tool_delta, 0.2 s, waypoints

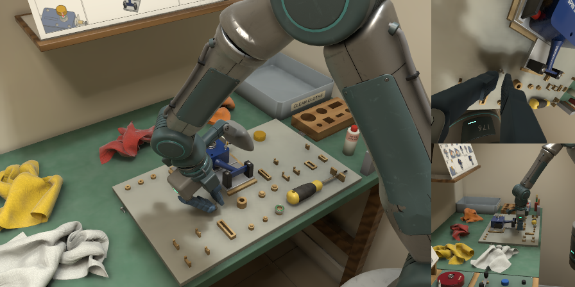R 3 640 634, 29 92 24, 71 -38 59, 11. Base. Camera 695, 0 60 80, 100 0 0

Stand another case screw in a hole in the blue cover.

R513504511500500500500 B500500500
